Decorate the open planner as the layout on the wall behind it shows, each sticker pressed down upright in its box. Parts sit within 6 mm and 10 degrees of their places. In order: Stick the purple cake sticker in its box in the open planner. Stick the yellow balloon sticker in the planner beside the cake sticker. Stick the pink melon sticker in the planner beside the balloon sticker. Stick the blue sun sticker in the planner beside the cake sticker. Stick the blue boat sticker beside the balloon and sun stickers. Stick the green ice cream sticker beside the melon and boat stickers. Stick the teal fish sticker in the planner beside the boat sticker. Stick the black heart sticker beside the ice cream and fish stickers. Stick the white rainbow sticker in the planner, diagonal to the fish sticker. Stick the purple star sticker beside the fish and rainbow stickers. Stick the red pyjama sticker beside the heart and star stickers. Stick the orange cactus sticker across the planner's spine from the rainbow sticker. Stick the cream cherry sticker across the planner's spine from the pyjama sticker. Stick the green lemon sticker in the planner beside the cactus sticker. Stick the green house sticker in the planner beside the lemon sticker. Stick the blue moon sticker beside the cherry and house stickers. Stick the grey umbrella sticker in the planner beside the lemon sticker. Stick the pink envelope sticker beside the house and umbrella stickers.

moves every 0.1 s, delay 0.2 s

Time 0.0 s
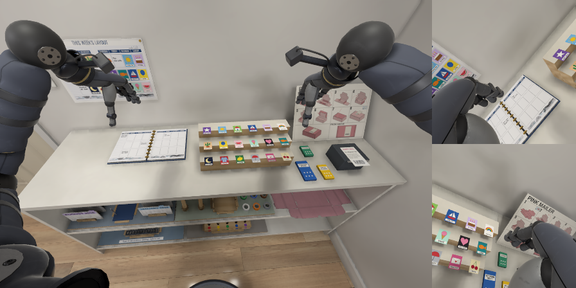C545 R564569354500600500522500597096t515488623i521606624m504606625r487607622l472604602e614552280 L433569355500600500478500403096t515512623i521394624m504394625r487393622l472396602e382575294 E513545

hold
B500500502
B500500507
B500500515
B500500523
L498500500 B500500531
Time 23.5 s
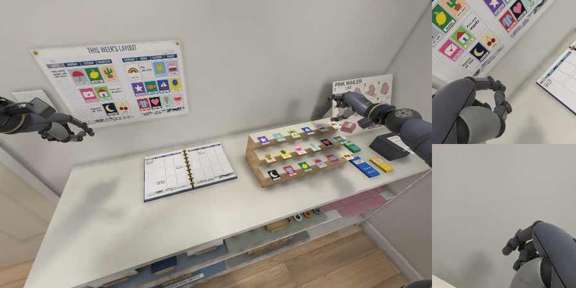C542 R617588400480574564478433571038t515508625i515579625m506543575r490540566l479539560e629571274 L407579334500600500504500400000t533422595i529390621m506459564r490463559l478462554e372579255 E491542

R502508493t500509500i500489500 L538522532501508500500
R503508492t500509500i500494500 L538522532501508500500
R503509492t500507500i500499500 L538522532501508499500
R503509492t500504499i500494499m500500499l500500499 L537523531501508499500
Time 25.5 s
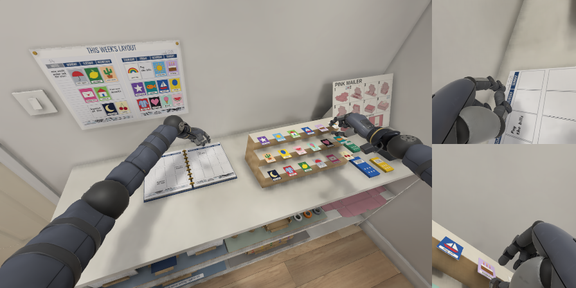C542 R621604389480574564478433571009t515529624i516564625m506544575r490540566l478539560e632576264 L481637394502600502446503416000t533422595i529390622m506459564r490463559l478462554e437589299 E491542

L499500500500500500500
hold
hold
hold
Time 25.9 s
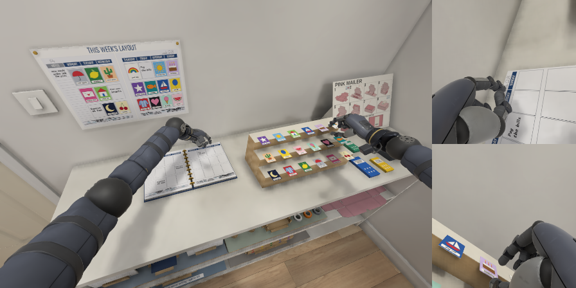C542 R621604390480574564478433571009t515529624i516564625m506544575r490540566l478539560e632576264 L481639395502600503445503416000t533422595i529390622m506459564r490463559l478462554e439587300 E491542

R497508507502500500500
R495515514503499501500
R494516516503499501500
R495509514503500501500t500504500i500497500
R496504508t500505500i500496500
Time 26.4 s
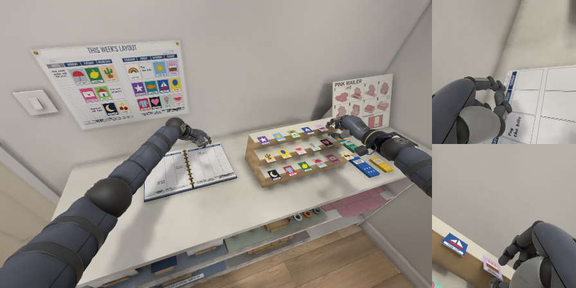C542 R620608393480573565478431569009t515529624i516564625m506544575r490540566l478539560e629582267 L481639395502600503445503416000t533422595i529390622m506459564r490463559l478462554e439587300 E491542

R498501503t500505500i500496500
R500500500t499504500i500496500
R501500499t499504500i500496500
R501500498t500504500i501496500
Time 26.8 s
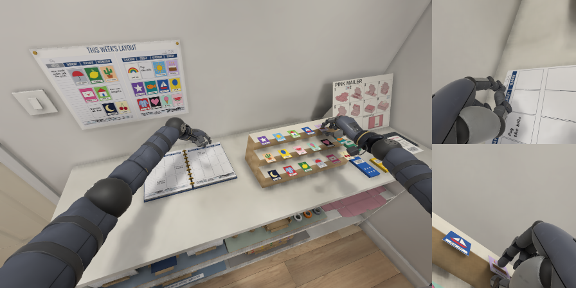C542 R618610397479571567479429568003t515533624i516560625m506543575r490540566l478539560e626586271 L481639395502600503446503416000t533422595i529390622m506459564r490463559l478462554e439587300 E491542

R500499497t500504500i500495500
R500498497t500504500
R501498498t500505500i500500499
R501497499t500501499i500496499
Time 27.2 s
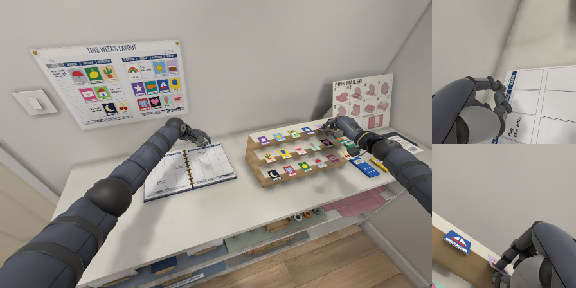C542 R618610396479571567479429568000t515538624i516556626m506543575r490540566l478539560e626586270 L481639395502600503445503416000t533422595i529390622m506459564r490463559l478462554e439587300 E491542

R500497499t500505498i501492498m500500498r500500498l501500499
Rt501508496i502488496m500500497r500500497l501500497
Rt501510496i502488495m500500497r500500497
Ri502489496m500500497r500500497l501500497
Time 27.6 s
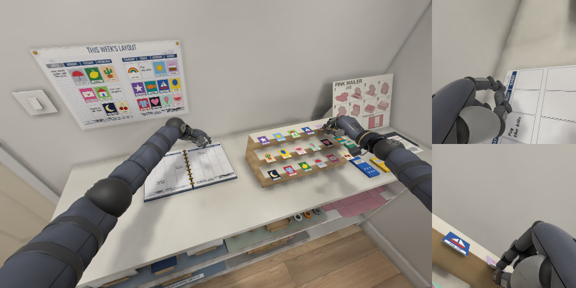C542 R618609395479571567479429568000t515541624i516554626m506544574r490540566l479539560e626585270 L481639395502600503445503416000t533422595i529390622m506459564r490463559l478462554e439587300 E491542

Rm500500497r500500497l501501497
R500499499m500500497r500500497
R500495499m500500497r500500497l500500498
R501489498m500500497r500500497l500500498
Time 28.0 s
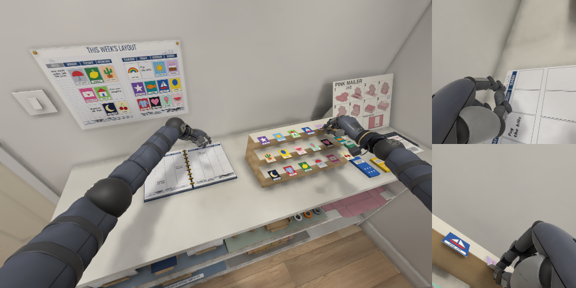C542 R618609395479571567479429568000t515542623i516553625m506544570r490540562l479539556e626585270 L481639395502600503445503416000t533422595i529390622m506459564r490463559l478462554e439587300 E491542

R501481497
R499477496m500500497r500501498l500501498
R491478497
R481482498501501501500
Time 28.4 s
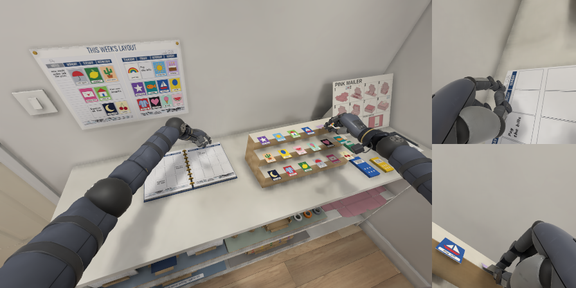C542 R619605395479571567479429568000t515542623i517553625m506544567r491540559l479540553e628582269 L481639395502600503445503416000t533422595i529390622m506459564r490463559l478462554e439587300 E491542

R466486501501502501500m500501498r499501499l500501499
R455489502501502501500
R455491502501501502500
R461494502t502508498r500501499
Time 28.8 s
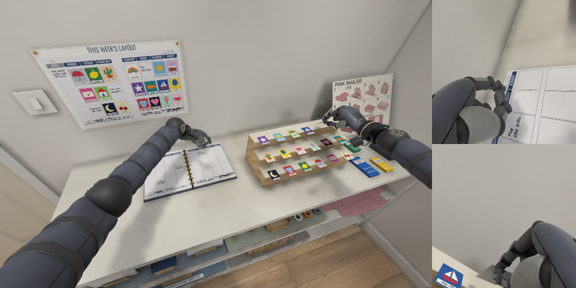C542 R611597394479570568481429568000t515542623i517553625m506544564r490541557l479541552e631575267 L481639395501600503445503416000t533422595i529390622m506459564r490463559l478462554e439587300 E491542

R465496502500501501500
R459498502500502501500
R450500502500501501500
R445502502500501501500
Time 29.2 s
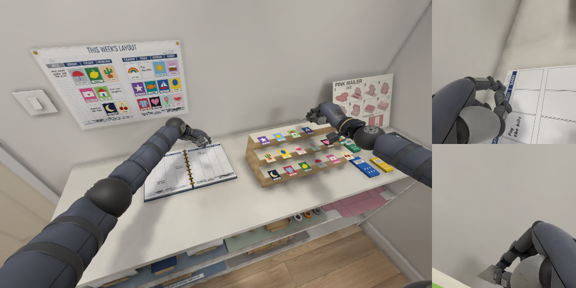C542 R593594395479569569483428567000t515542624i517553625m506545563r490542556l478541551e631568271 L481639395501600503445503416000t533422595i529390622m506459564r490463559l478462554e439587300 E491542

R444505503500501501500
R444507503501501501500
R445508503501501501500
R446511503501502501500e477516529
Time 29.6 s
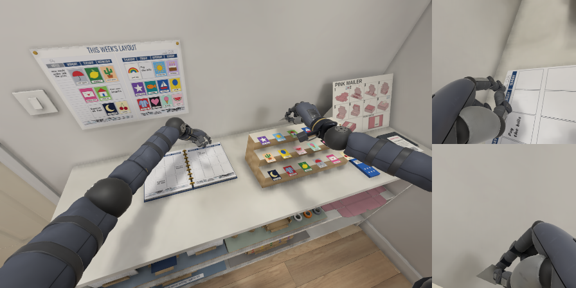C542 R571595397479569570486427567000t515542624i517553625m506545563r490542556l478541551e627567280 L481639395502600503445503416000t533422595i529390622m506459564r490463559l478462554e439587300 E491542

R446514503500502501500e474517529
R447516503500501502500e471520527
R448520503501501502500e468523525
R450523504
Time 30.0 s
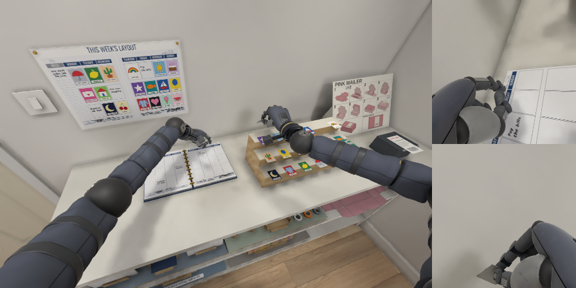C542 R547599398480568571489426567000t515542624i517553625m506545563r490542556l478541551e618574292 L481639395502600503445503416000t533422595i529390622m506459564r490463559l478462554e439587300 E491542

R452527503501502501500
R455530503501502501500
R457534502501502502500e461527512
R461538502e461525509
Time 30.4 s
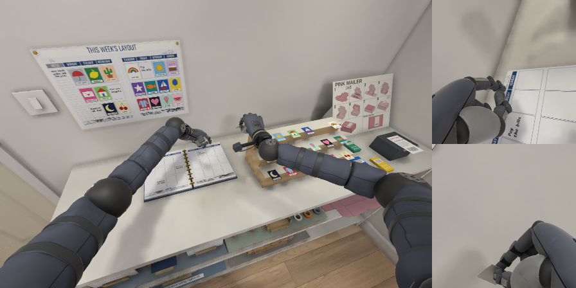C542 R525609400480566572492426566000t515542624i517553625m506545563r490542556l478541551e603585302 L481639395502600503445503416000t533422595i529390622m506459564r490463559l478462554e439587300 E491542

R465542502501502501500e461526504
R475541501500502502500e466524500
R484536501500502502500e474519497
R492526500501501501500e483513497
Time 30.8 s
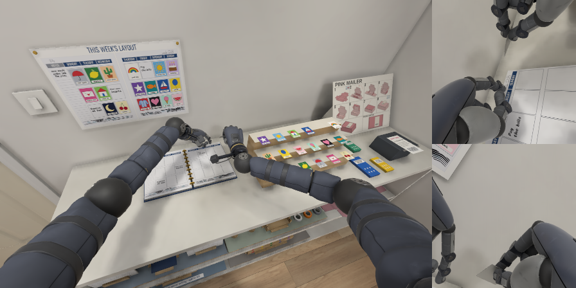C542 R508626401481565573495425566000t515542624i517553625m506545563r490542556l478541551e586597306 L481639395502600503445503416000t533422595i529390622m506459564r490463559l478462554e439587300 E491542

R497519499
R501513498
R502511497
R501509497
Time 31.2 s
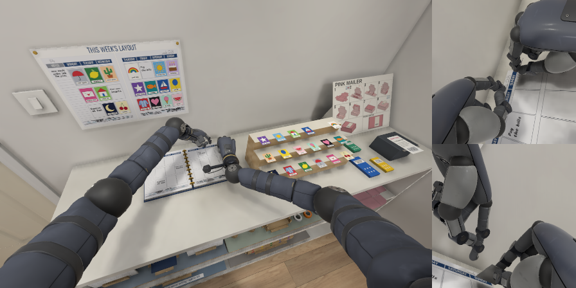C542 R504638401480564574497424565000t515542624i517553625m506545563r490542556l478541551e577603305 L481639395502600503445503416000t533422595i529390622m506459564r490463559l478462554e439587300 E491542

R500507497
R500504498
hold
hold
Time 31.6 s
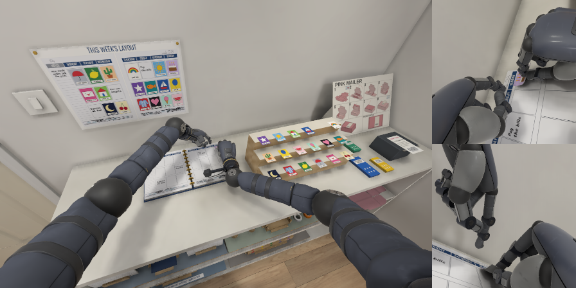C542 R504642400480564574497424565000t515542624i517553625m506545563r490542556l478541551e577605303 L481639395502600503445503416000t533422595i529390622m506459564r490463559l478462554e439587300 E491542

R500500499500499500500 L506501500
R500500498500498500500 L513503500500500499500e506494503
R500500497 L518506500e509492504
R500500498500499500500 L519509501e515492503
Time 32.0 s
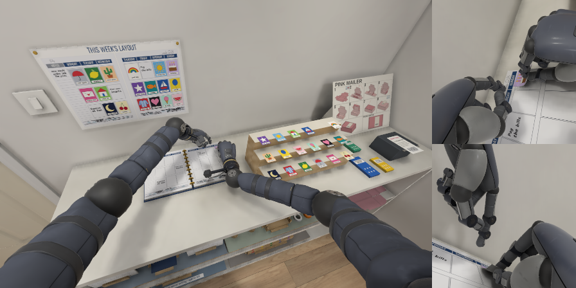C542 R504642399480564574497424565000t515542624i517553625m506545563r490542556l478541551e577605303 L482639395502600503446503416000t533422595i529390622m506459564r490463559l478462554e440587300 E491542

R500500499 L517511500e516494502
Ri502489495r500501499 L510511500e512496501
L503513498e505500500
L498515496e498503499
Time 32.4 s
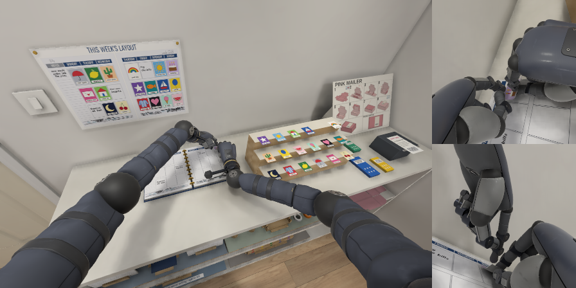C542 R504643399479564574496424565000t515542624i517553625m506545563r490542556l478541551e578605303 L490643395502600503445504416000t533422595i529390622m506459564r490463559l478462554e445584302 E491542

L493516495e491505498
L489518494e488507497
L490517495e493506498
Li497505502e500502499
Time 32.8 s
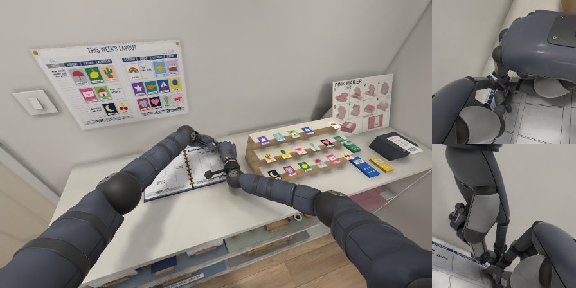C542 R504642399479564574496424565000t515542624i517552625m506545563r490543556l478541551e578605303 L490647395503600504445505416000t533422595i530387620m506459564r490463559l478462554e445584302 E491542

Li495510505
Li495512506
L496511498i494514506
Rt503509496i501490496 L494514497
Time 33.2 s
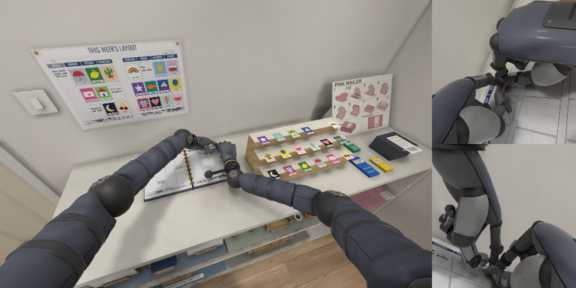C542 R504642399479564574496424565000t515542624i517552625m506545563r490543556l478541551e578605304 L489648394506600506445508417000t533422595i532381617m506459564r490463559l478462554e441586302 E491542

L492516496i494514506
L492517496i494516507
Li493518507
Li493519508
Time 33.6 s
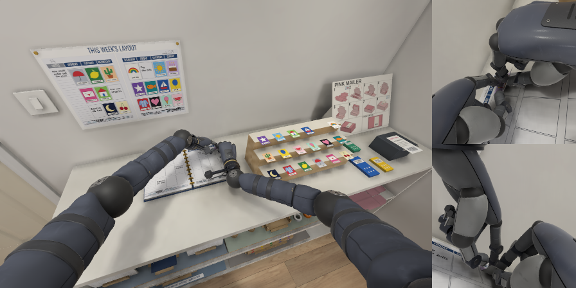C542 R504642399479564574496424565000t516541624i517552625m506545563r490543556l478541551e578605304 L489649394506600507445509417000t533422595i532381617m506459564r490463559l478462554e440587301 E491542

Li493521508
R500502502 Li493522508
Li493523508
Li493525508
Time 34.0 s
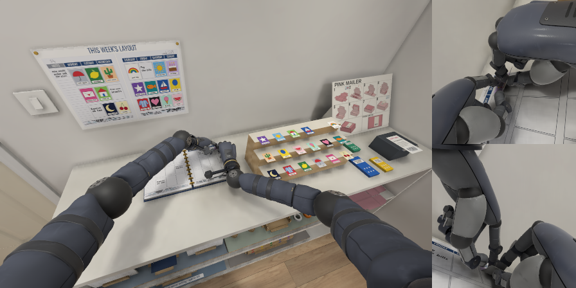C542 R504642399479564574496424565000t516541623i517552625m506545563r490543556l478541551e577605304 L489649394507599507445510417000t533422595i531381617m506459564r490463559l478462554e439587301 E491542

Li493526509
Rt502507498i501491497 Li493528508
Rt501503499i501496499 Li493529508
Rt500499500i500501500 Li493529508
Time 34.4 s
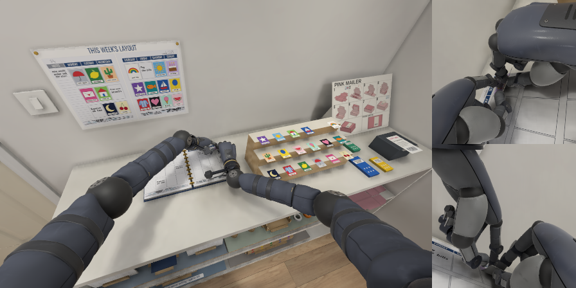C542 R504642399479564574496424565000t516541623i517552625m506545563r490543556l478541551e577605304 L489649394507599508445510417000t533422595i530382618m506459564r490463559l478462554e439587301 E491542

Rt500498500i500502500 Li493530508
Rt500497500i499504500 Li493531508
Rt500496500i499505500 Li494532508
Rt500491500i499509500m500498503r500499504l500500502 Li494533508
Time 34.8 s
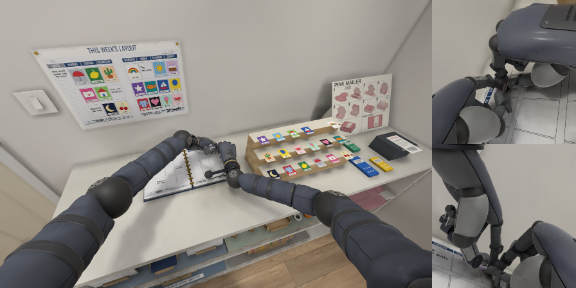C542 R504642399479564574496424565000t516539624i517553625m506545563r490543556l478541551e577605304 L489648394507599508445510417000t533422595i529384618m506459564r490463559l478462554e440587301 E491542

Rt499490500i499508500m500497505l500499503 Li494531507
Rt499490500m500499507r500498507l501498506 Li494532507
Rt498491501i499503501m500500504 Li494533507
Rt498491501m500500503r500500503l500500503
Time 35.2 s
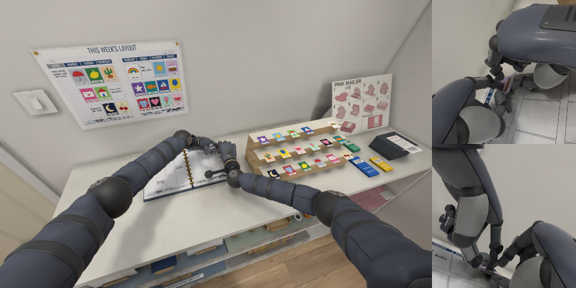C542 R504642400479564574496424565004t516533623i516562625m506542567r490542559l478541553e577605304 L489648394507599508445511417000t533422595i529385619m506459564r490463559l478462554e440587301 E491542

R499501499t498491501m500500502r500500502l500500502 Li494534507
R499500498t498491502m500500502r500500502l500500502
R500499496t498491502m500500502 Li494534507
R501499495m500500502r500500502 Li494534507
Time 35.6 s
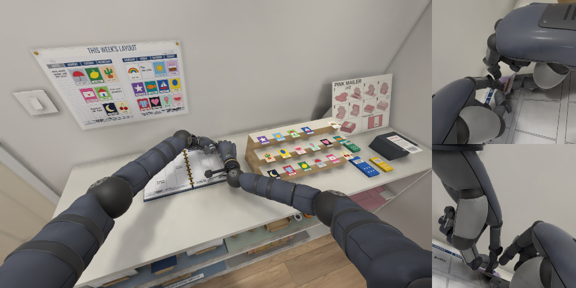C542 R504642400479564574496424565009t515530623i515565626m507542571r490541564l479540558e577605304 L490648394507599508445511417000t533422595i529386619m506459564r490463559l478462554e440587301 E491542

R502499492r500499501 Li494534506
R502498488m500501501 Li494535506
R503498490t499497500m500501501
R503496492t499500500 L491518496
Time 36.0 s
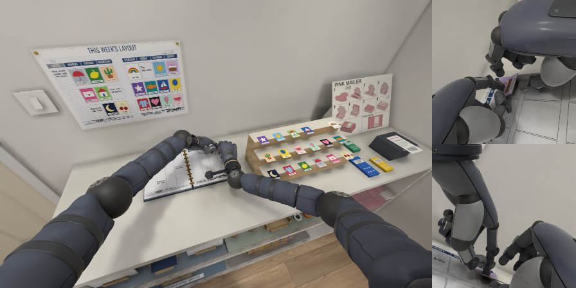C542 R505640397479564574496424565014t514524625i515564626m507542573r490540566l479539559e580605303 L489648395507599508445511417000t533422595i529387620m506459564r490463559l478462554e439587301 E491542

R504491488499499499500t501505500 L496509499494499506500
R507485483498499498500t501506499 L503498503e520482508
R513477477498498498500t501505499e530485495 L505491502e514479508
R520470472499498498500e537480492 L504489498i497524503
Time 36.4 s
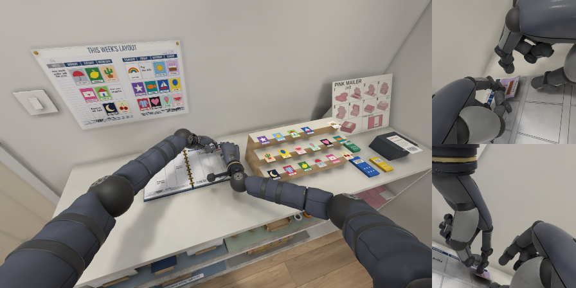C542 R507636391479565573495425565014t514525625i515564626m507543574r490540566l479539559e585604301 L491647395507600507445510417000t533422595i527394623m506459564r490463559l478462554e441586301 E491542

R526469470498498498500e540478487 L503493492i499515500
R530469470498498498500t500501500e541476484 L503499489i501500500
R536472473499498498500e542472480 L500509489i503482498
R540476475499498498500 L496517492i504478498
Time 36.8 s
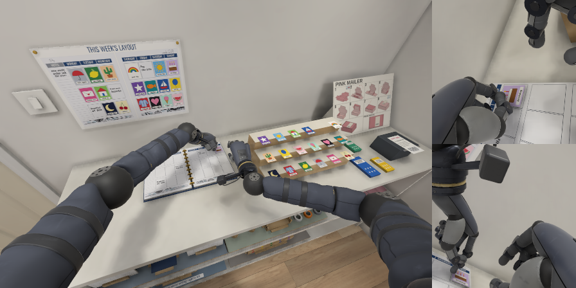C542 R517624378479568571491427567010t515529624i515564626m507543574r490540566l479539559e600597297 L492643393503600504446505416000t533424596i523420626m506459564r490463559l478462554e441580303 E491542

R543480478498498498500 L495516495i504480497
R545484482498498498500 Li504485497
R548488486498498498500 L502506501i503490497
R550492488498498498500 L507495502i503490497
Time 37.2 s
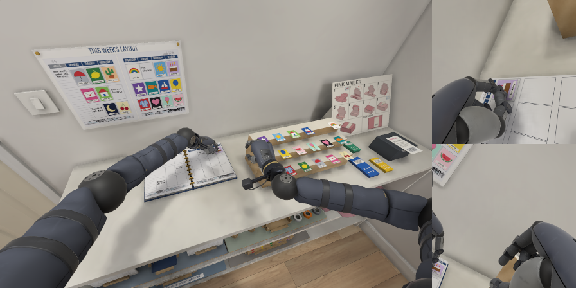C542 R534614368479569569487428568009t515529624i515564626m507543574r490540566l479539559e618585288 L491646392504600505446506416000t533423595i527398624m506459564r490463559l478462554e437583303 E491542

R550496489498498498500 L508492496i502490496
R551497490498498498500 L506494489i501495498
R548501493498498497500 L499505488i499502501
R544506498499498497500 L495513492i498505502
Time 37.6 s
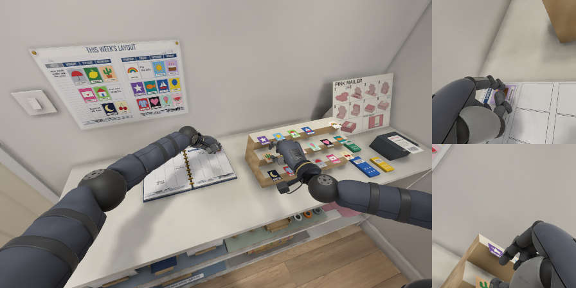C542 R555611361479572566483431570009t515529624i515564626m507543574r490540566l479539559e631569270 L493644389502600503446504416000t533422595i530386620m506459564r490463559l478462554e437582302 E491542

R532510502499498498500 L495514497
R518510504498499499500
R507507504 L500500501
L504492503i499504502
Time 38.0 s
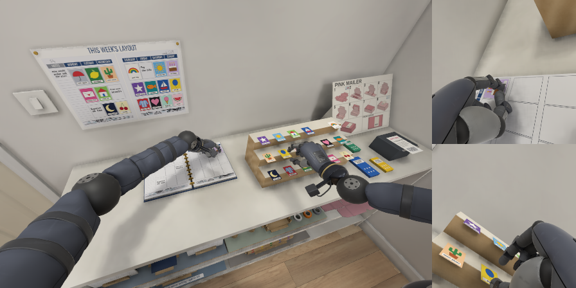C542 R572614361480574564478433571009t515529624i515564626m507543574r490540566l479539559e636558261 L493647387503600504446505416000t533422595i530387620m506459564r490463559l478462554e433584301 E491542

R500501501 L504488503i499505502
L501487501
L499492499i500501500
Li500499500
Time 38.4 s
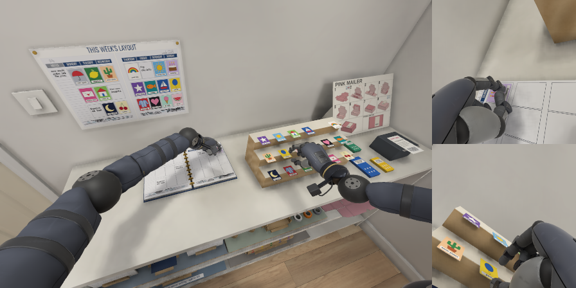C542 R573615361480575564478433571009t515529624i515564626m507543574r490540566l479539559e636558260 L494644387502600503446504416000t533422595i529391622m506459564r490463559l478462554e434582301 E491542

hold
hold
R498509506502499500500 L499497500
R496517511504499501500 L498494498
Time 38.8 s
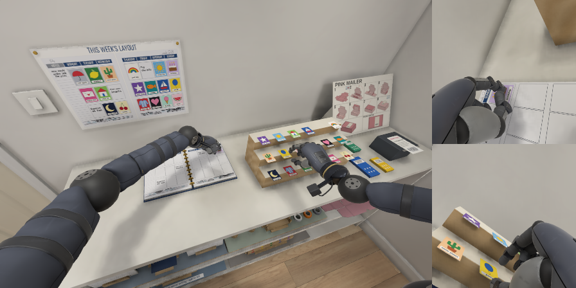C542 R573615361480575564478433571009t515529624i515564626m507543574r490540566l479539559e636558260 L493643387502600503446504416000t533422595i529390622m506459564r490463559l478462554e433582302 E491542

R496517513504499501500 L496493497
R496510512503500501500t500503500i501494499 L493493495
R497504508t500504500i501493499 L491493491
R498501504501500500500t500504500i501494500 L488494489e479496497
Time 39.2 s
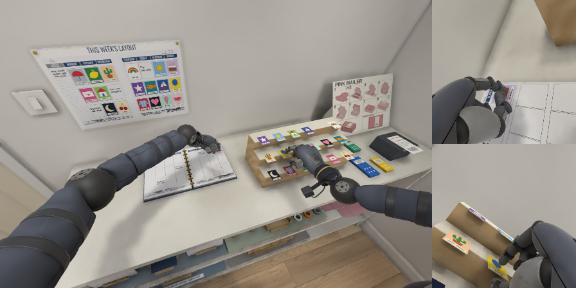C542 R571620365478571567478430568009t515529624i515564626m507543574r490540566l479539559e634564264 L492640386502600503446504416000t533422595i529390622m506459564r490463559l478462554e431581301 E491542

R500500500t500504500i500496500 L488497489
Rt500504500i500496500 L490499491
R501500498t500504500i500499500 L493501493
R501499497t500504500 L495501495
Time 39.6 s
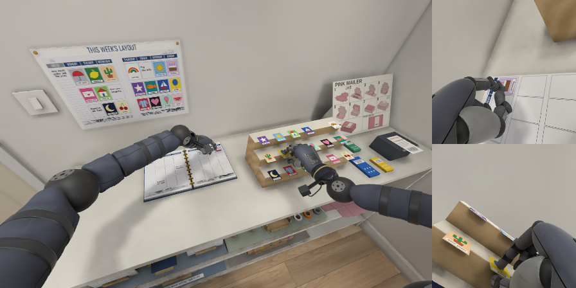C542 R571621367478570568478429567001t515534624i516557626m507543574r490540566l479539559e633566266 L488638382502600503446504416000t533422595i529390622m506459564r490463559l478462554e423580300 E491542

R501499497t500504500
R501498498t500504500 L499500499
R500498499t500504500
R500497500t500501499i500497499
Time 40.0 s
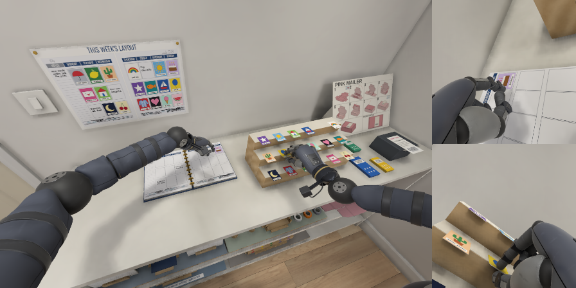C542 R571621366478570568478429567000t515538624i516557626m507543574r490540566l479539559e634566265 L486638381502600503446504416000t533422595i529390622m506459564r490463559l478462554e419580299 E491542

Rt500505498i501492498m500500499r500500499
Rt501509497i502488497m500500497r500500497l500500497
Rt501510497i502488496l501500497
Rm500500497r500500497
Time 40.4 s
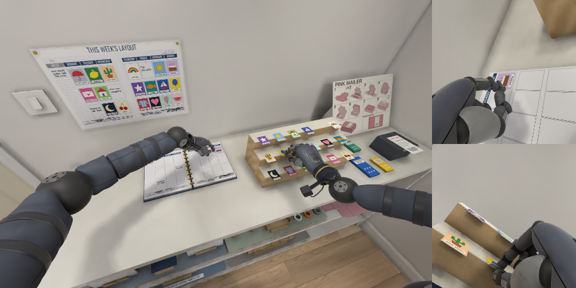C542 R571620366478570568478429567000t515541624i516554625m507543573r490540565l479539559e634565265 L486638380502600503446504416000t533422595i529390622m506459564r490463559l478462554e419580299 E491542

R500499499t501511496m500500497r500500497l501501498
R500496498m500500497r500500497l500500498
R500490498m500500497r500500497l500500498
R500482497t501509497m500500497r500500497l500500498
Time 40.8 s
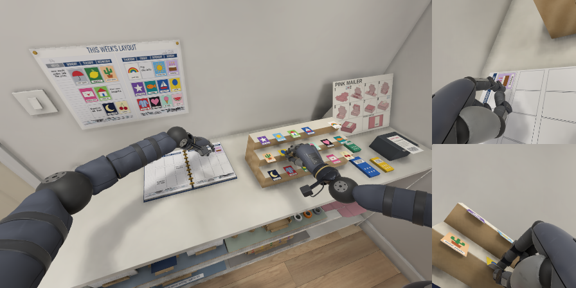C542 R571619366478570568478429567000t515542624i516553625m507543569r490540561l479540555e634565265 L486638380502600503446504416000t533422595i529390622m506459564r490463559l478462554e419580299 E491542

R499476496m500500497l500501498
R492477494500501501500m500500497r500501498l500501498
R483482493
R468488491501502502500
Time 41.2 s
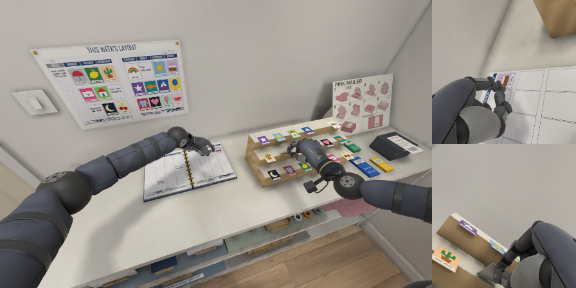C542 R571612365479570568478429567000t515542624i516553625m507543565r491540558l479540553e635561263 L486638380502600503446504416000t533422595i529390622m506459564r490463559l478462554e419580299 E491542

R454492491501503502500m500501499r499501499l500501499e492518521
R447498495501503502500
R446503501501502502500
R447511506501502502500m500501499r500502499
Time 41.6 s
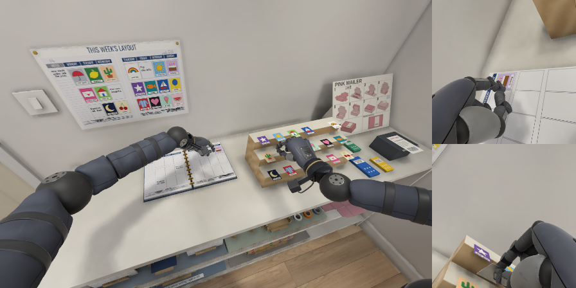C542 R556606361479569569483428567000t515542624i516553625m507544564r490541557l478541551e633564266 L486638380502600503446504416000t533422595i529390622m506459564r490463559l478462554e419580299 E491542

R449514511501502502500
R452518516501502502500
R455521521501502502500e460535532
R459525525501502503500e458531529
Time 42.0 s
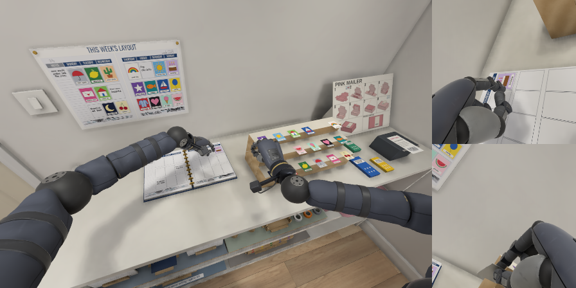C542 R533611365479568571487426566000t515543624i516553625m507545563r490543556l478542551e622580282 L486638380502600503446504416000t533422595i529390622m506459564r490463559l478462554e419580299 E491542

R463527528501502503500e458528524
R468531530501503502500e458527518
R472532531501503502500e459523514
R480532525501502502500e467519509
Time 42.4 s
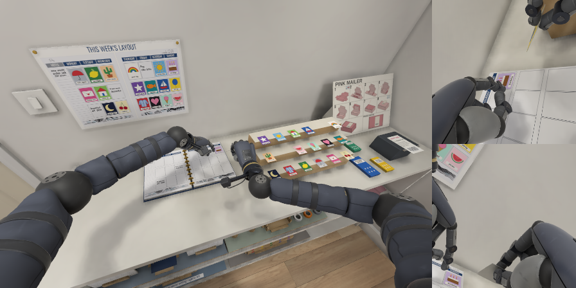C542 R516622376479566572492425566000t515543624i516553625m507545563r490543556l478542551e605594294 L486638380502600503446504416000t533422595i529390622m506459564r490463559l478462554e419580299 E491542

R488529517501502502500e476515504
R496523508
R500516502
R501513498
